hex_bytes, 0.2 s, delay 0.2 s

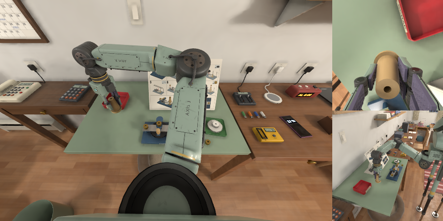R -271 410 402, 1 100 -1, 45 0 89, 36. Base. Head 1 49. Camera 542, 0 75 66, 100 0 0

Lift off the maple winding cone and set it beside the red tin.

9637999758037FB8D6C83800800800800800
